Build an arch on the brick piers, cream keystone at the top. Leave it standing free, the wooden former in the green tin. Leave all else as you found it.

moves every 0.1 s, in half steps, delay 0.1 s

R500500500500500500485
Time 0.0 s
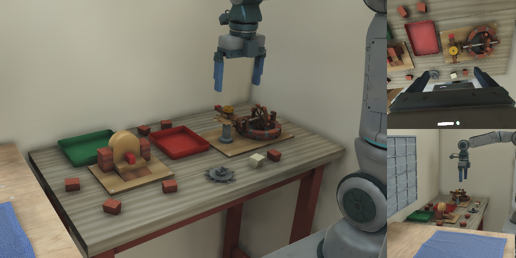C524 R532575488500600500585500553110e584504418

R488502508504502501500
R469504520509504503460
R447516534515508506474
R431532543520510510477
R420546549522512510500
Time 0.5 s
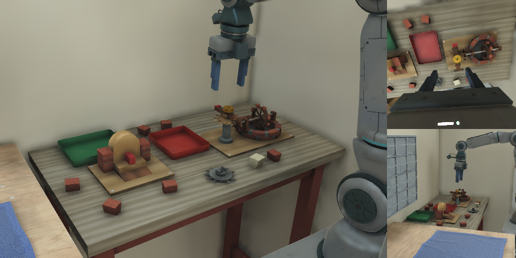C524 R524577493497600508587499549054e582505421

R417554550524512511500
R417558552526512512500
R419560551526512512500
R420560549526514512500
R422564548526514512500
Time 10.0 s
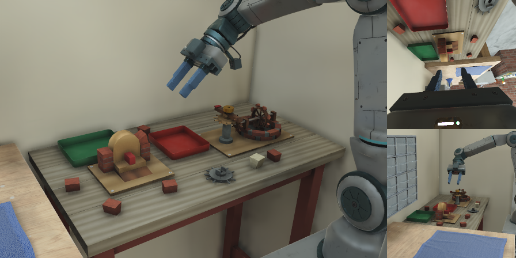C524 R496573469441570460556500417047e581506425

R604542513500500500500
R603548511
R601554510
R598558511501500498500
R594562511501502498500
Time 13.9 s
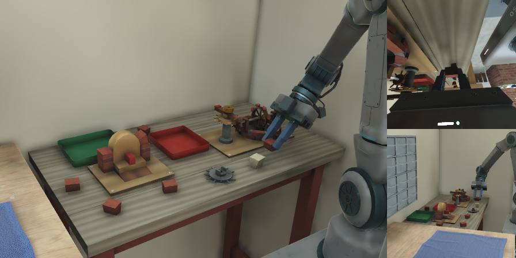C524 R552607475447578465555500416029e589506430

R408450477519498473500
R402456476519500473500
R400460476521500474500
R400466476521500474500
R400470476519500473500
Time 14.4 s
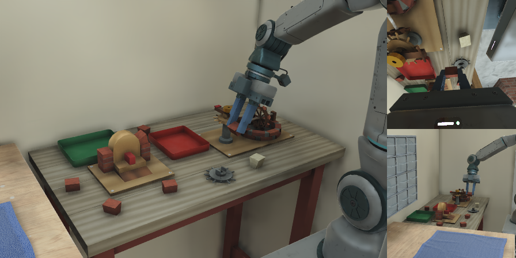C524 R528595469469593480556501417029e589504414

R398474477519500473500
R398476477519500473500
R396478474519500473500
R396480474519500473500
R396486476519500471500
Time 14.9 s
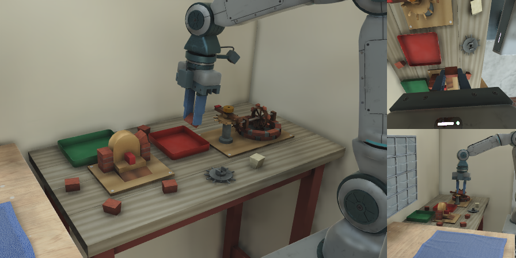C524 R501588462494600497557501418029e579505419

R396488476519500471500
R394494475519500473500
R394498475519498473500
R396504476519498473500
R398514477521500472500e361592506
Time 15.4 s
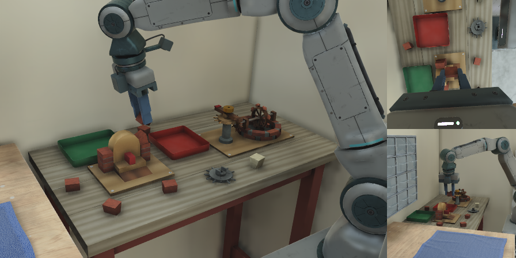C524 R473586455520597514558500418029e551516430

R407528480521500474500
R419542487518498475500
R447546493514498480500
R473546498510500485500
R493532502505500491500
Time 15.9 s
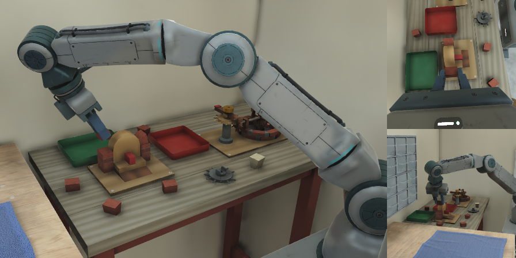C524 R453595451540587529558500419029e519541427

R499520502504500495500
R501508503
R501504503
hold
R502502501
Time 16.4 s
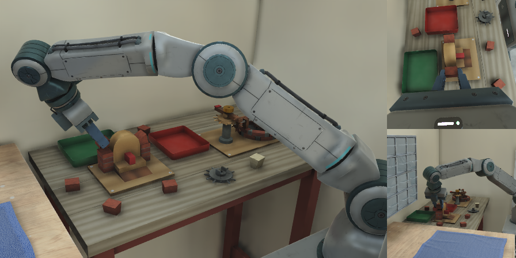C524 R453599452543585531558500418029e515546426

hold
hold
hold
R505508504
R508516507499500497500
R510518508
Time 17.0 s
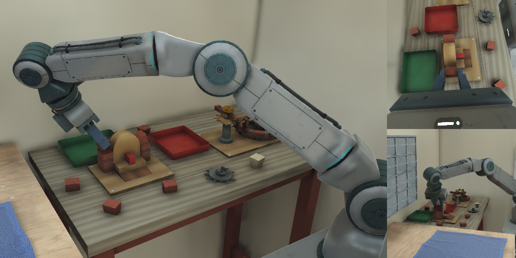C524 R454600452543585531558500418029e516545426

R507516505
R504508501
R502504501499500502518
hold
R502502501500500500500
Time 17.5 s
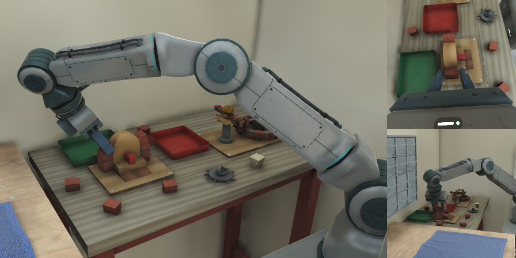C524 R455603453543585530558500418047e516545428

hold
hold
hold
R496474499
R493448497500498500500
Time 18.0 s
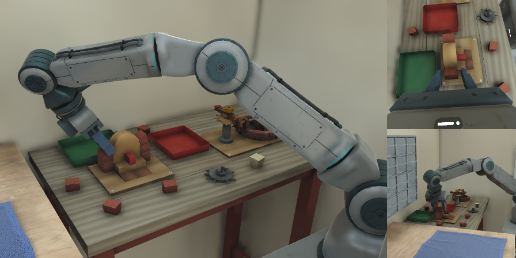C524 R455603453544585530558499418047e516545428

R496420499503494499500
R502408507503492497500
R506414517503492497500
R508434524501492498500
R508446529501492498500e498498489
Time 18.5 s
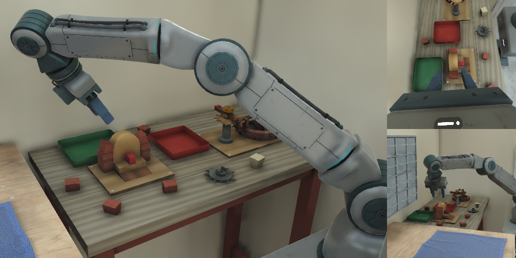C524 R455583455543584534562500422047e516544425

R512452541503492499500e499494485
R520466567503490497500e509488503
R529492594503490497500
R532526604503488497500
R528550596503488497500
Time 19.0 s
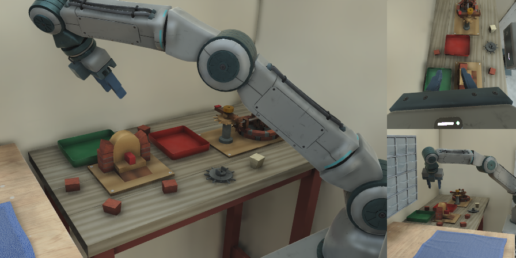C524 R459575472541582539568500427047e518541426

R525564588503488497500
R524574584503488497500
R525578577503488499500
R522578572503488499500
R520576567503488499500
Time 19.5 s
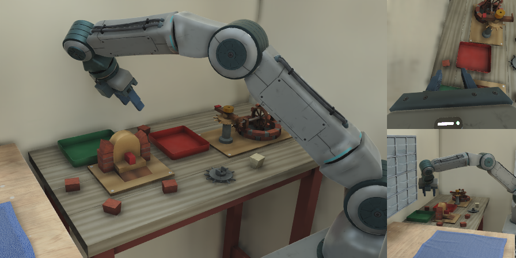C524 R466594494539580545576500435047e524538434

R516568555503490499500
R513552539503494499500
R508536524501496498500
R503522514500496500500
R502512507
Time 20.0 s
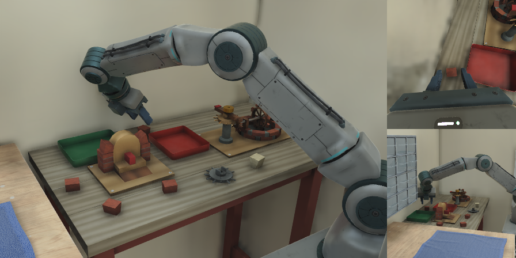C524 R469608505537579549580500440047e524540439

R501506503
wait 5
R502500501
hold
hold
hold
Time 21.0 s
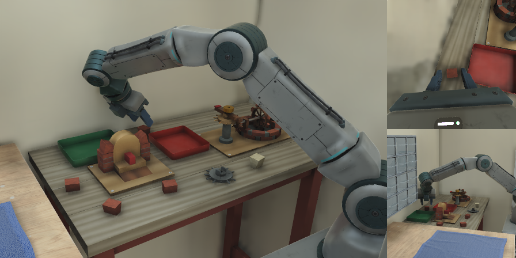C524 R469609506536579549580500441047e524540439

R500514500501500498500
R502530501
R502534501
R502524501
R502516501
R500512500500502500500
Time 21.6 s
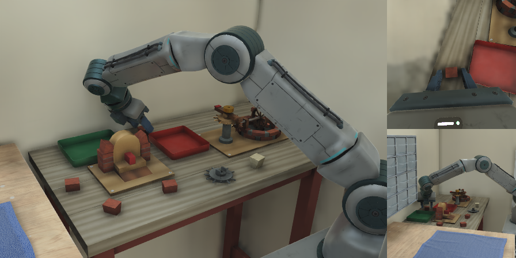C524 R470615506537579550580500441047e523542440

R500506500
R500502500
hold
R502500501500500500474
hold
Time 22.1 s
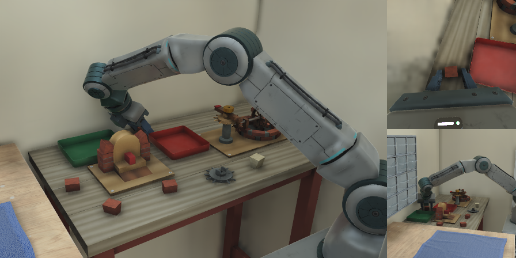C524 R470617506537579549580500440047e522543440

hold
hold
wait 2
R500478500497500503500
R499456497493502508500
R502438490486508516500e533468514
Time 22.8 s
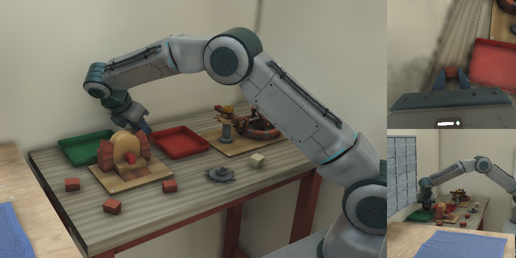C524 R470616506537579549580499440029e523542440

R501434479479512522500e543464516
R502434467476512525500
R502440454475512527500
R502448443473512526500
R505458436473512526500
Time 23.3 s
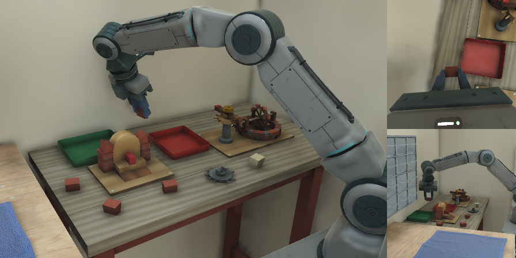C524 R470599499524592531574503433029e533532442

R505468429473512526500
R504474427475512527500
R505482425473512526500
R505490425473512526500
R503498429476512525500
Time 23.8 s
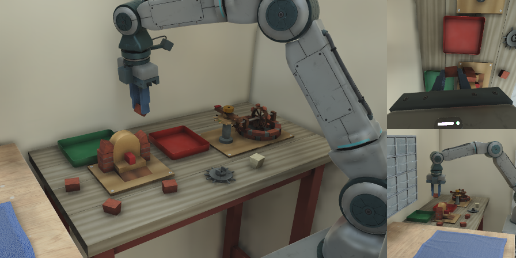C524 R471591481503600507566503425029e547521438

R503504435478512524500
R502510449482508519500
R502514467487506512500
R501514481491504507500
R499510491494502504500
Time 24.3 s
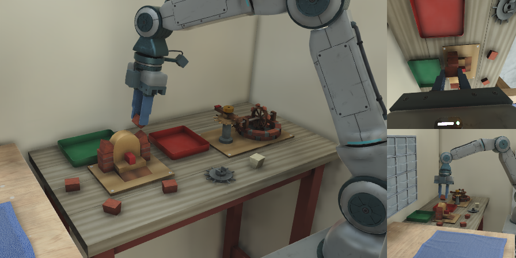C524 R472592466484598489558501419029e557514434

R501504498
R500504500499500502500
R500502500
hold
hold
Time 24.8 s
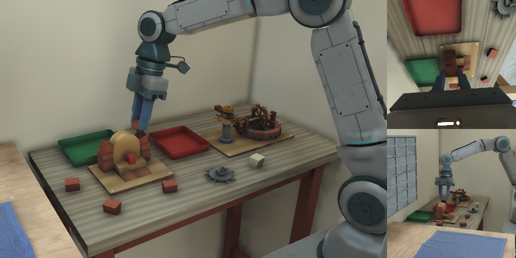C524 R472594465482597487558500418029e558514434

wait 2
R498508499
R496516499
R496516499
R498510499
R498506499
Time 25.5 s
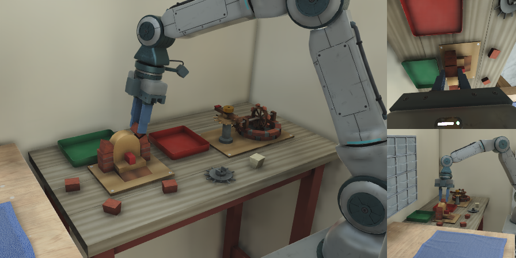C524 R471597465482597487558500418029e557515435

R500504500500500500518
R500502500
hold
hold
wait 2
R502478501497498501500
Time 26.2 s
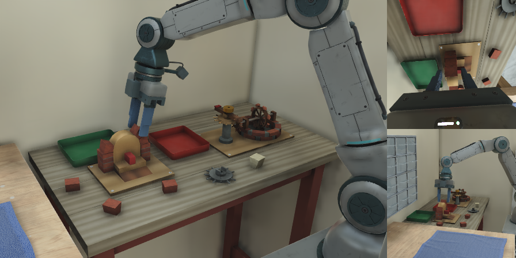C524 R471597465482597487558500418047e557515435

R502458501497494501500
R497446497497482501500
R489450489496470500500
R476460478493464502500
R467474468493464502500
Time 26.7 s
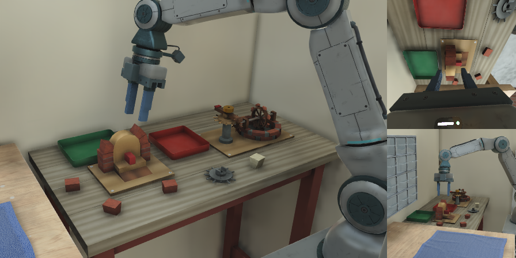C524 R470587463483597481570498428047e557515435

R460490459493462502500
R458506457493462502500
R458516459492464504500
R459522461492464504500
R461526462493462502500
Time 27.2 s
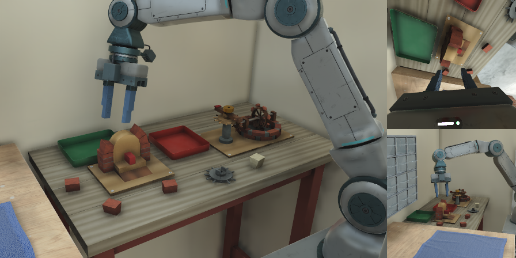C524 R458587452490595470591496459047e546522441

R463530463495462502500
R463532463494462504500
R465532463492464504500
R464536465493464502500
R466538466493462502500
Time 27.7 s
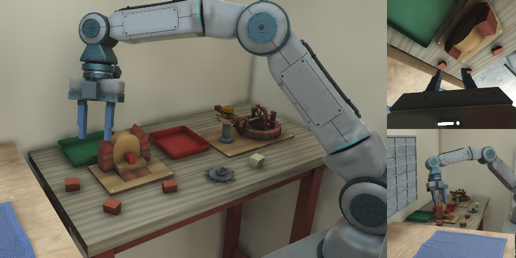C524 R449595442500593462600496492047e533533444

R468540467493462502500
R469540469493464502500
R473540471495466502500
R477538476495470502500
R483530483495476502500
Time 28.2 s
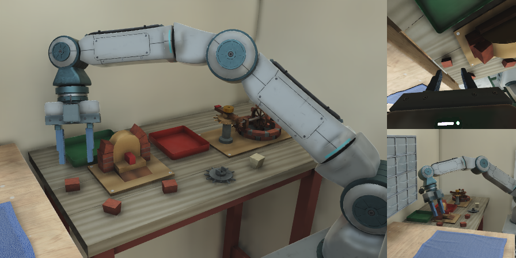C524 R442605435511591460598498521047e523545443

R489524489497482501500
R496516494497488501500
R499508497
R500504500500498500500
R500502500
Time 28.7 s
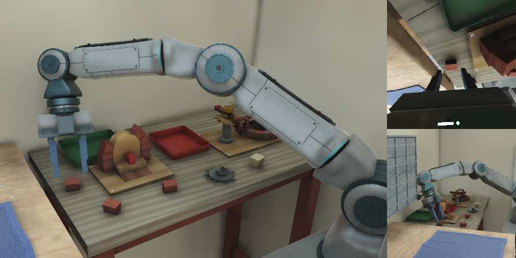C524 R439610433515590459594500533047e517552443

hold
hold
hold
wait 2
R502514501
R502528501
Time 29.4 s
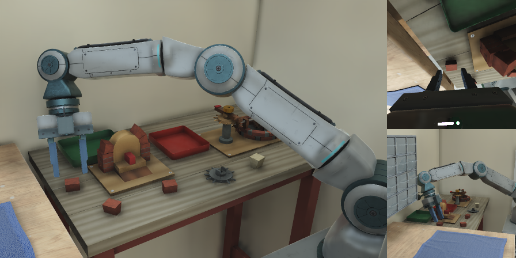C524 R439610433515590459594500533047e517552442

R501532503
R499524502e501510513
R500514500499500502500e502504511
R502510501
hold
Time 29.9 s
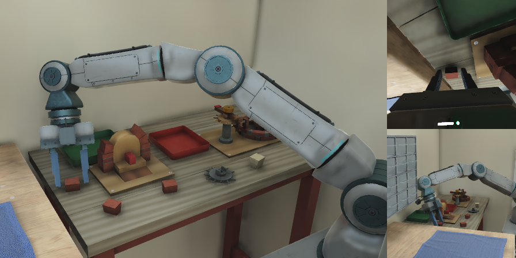C524 R440616433514590459594500533047e517553445

R500504500
hold
R500500500500500500474
hold
hold
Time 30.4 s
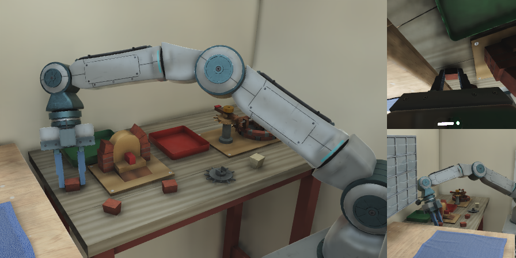C524 R440617433514590459594500533029e517553445

hold
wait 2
R500484500503504499500
R502468501508510496500
R503460503514518497500
R506462507519524494500
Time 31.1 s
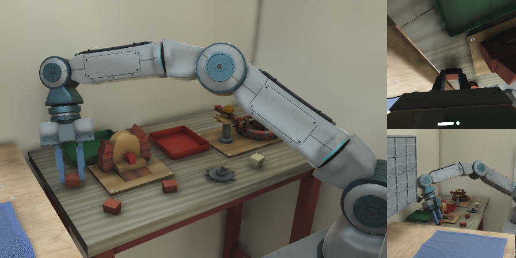C524 R440613433514591461596498529029e518552444

R508464512522528493500
R510466512522530491500
R512466515524530492500
R513468516524530492500
R515470518524530492500
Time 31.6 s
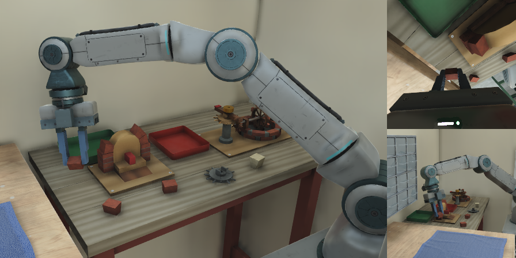C524 R442604436512597477599488502029e522542438

R515472518524532494500
R516472521524530494500
R518472520522530491500
R518474521522530491500
R518476521524530492500
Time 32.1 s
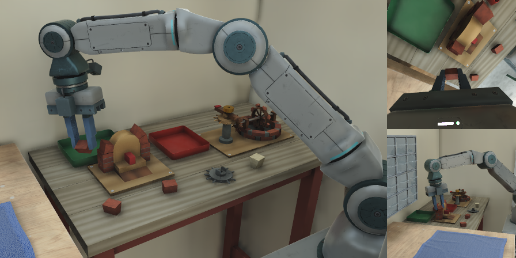C524 R446597442514599494594485471029e524536431

R518474521524530492500
R519476522524530492500
R518480526524530492500
R520482527524530494500
R522488527524530494500
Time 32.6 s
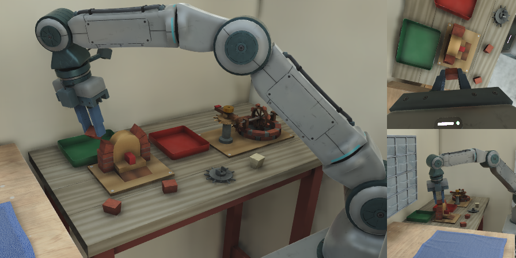C524 R451591448522597511581488443029e525534426

R524494526522530491500
R521502525522530491500
R516512519520526492500
R510516512517520496500
R506516507512516496500
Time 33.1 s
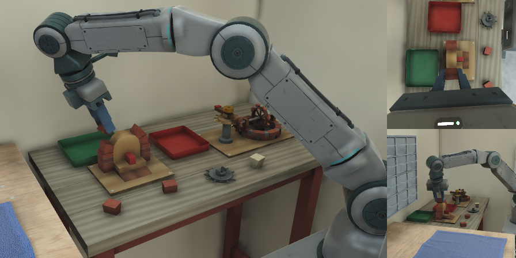C524 R456591454532592522564497423029e523535423

R502512501507510498500
R502506501504506500500
R502502501
hold
hold
